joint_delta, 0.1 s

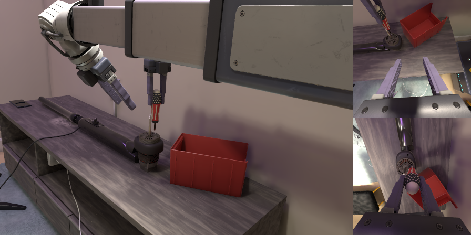R joints 0 178 178 0 -90 -167, 806 -165 246, -1 0 -100, -22 -98 0, 33. L joints 2 118 133 39 -91 88, 699 40 299, -1 -63 -78, -100 1 0, 50. Torso joints 435. Camera 133 440 493, 65 -69 -32, -71 -70 6

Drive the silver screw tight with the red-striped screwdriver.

R500500500500500501469 L500500500501500500500 T496
